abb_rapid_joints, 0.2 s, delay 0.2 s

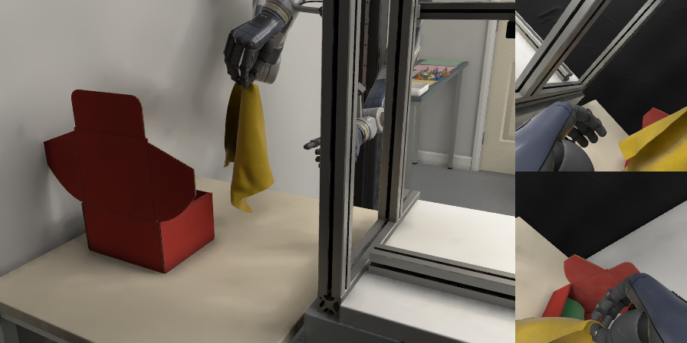R joints -24 50 -21 81 -26 -109 33, 545 -7 362, 4 -27 -96, 98 -16 9, 0, tips 16 42 122, 21 56 125, 5 56 125, -13 52 122, -28 54 109. L joints 27 -38 -23 96 150 -22 -84, 402 83 185, 73 -66 -18, -67 -74 0, 50, tips 15 -14 124, 21 -79 125, 4 -79 126, -13 -80 122, -27 -81 110. Torso joints 742. Base. Camera 1452 559 549, -81 -49 -34, -51 86 -3
T_ROB_R: MoveAbsJ [-24.2,50.5,-21.2,81.2,-25.8,-108.6,32.9], vmax, fine, tool0;
T_ROB_R: g_MoveTo 0.0;
T_ROB_R: Set_thumb [15.6,41.7,122.4];
T_ROB_R: Set_index [21.4,56.3,124.9];
T_ROB_R: Set_middle [4.5,55.8,124.5];
T_ROB_R: Set_ring [-12.7,51.9,121.7];
T_ROB_R: Set_little [-27.6,54.1,109.2];
T_ROB_L: MoveAbsJ [26.8,-37.7,-22.8,95.6,150.0,-21.6,-83.6], vmax, fine, tool0;
T_ROB_L: g_MoveTo 49.7;
T_ROB_L: Set_thumb [14.6,-14.4,124.1];
T_ROB_L: Set_index [21.3,-79.2,125.3];
T_ROB_L: Set_middle [3.7,-78.9,125.6];
T_ROB_L: Set_ring [-12.6,-79.6,121.7];
T_ROB_L: Set_little [-27.2,-81.4,109.6];
Set_torso [741.8];
Set_base [0.0,0.0,0.0];

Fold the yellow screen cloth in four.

T_ROB_R: Set_thumb [15.9,48.6,120.3];
T_ROB_R: Set_index [20.8,50.9,122.8];
T_ROB_R: Set_middle [4.6,54.8,124.2];
T_ROB_R: Set_ring [-12.7,52.7,121.7];
T_ROB_R: Set_little [-27.5,54.1,109.2];
T_ROB_L: MoveAbsJ [26.7,-37.7,-22.7,95.6,150.0,-21.5,-83.5], vmax, fine, tool0;
T_ROB_L: g_MoveTo 50.0;
T_ROB_L: Set_thumb [14.7,-14.1,124.1];
T_ROB_L: Set_index [21.3,-79.4,125.3];
T_ROB_L: Set_middle [3.8,-78.5,125.6];
T_ROB_L: Set_ring [-12.5,-79.0,121.7];
T_ROB_L: Set_little [-27.0,-81.4,109.6];
Set_base [-0.2,0.0,0.0];
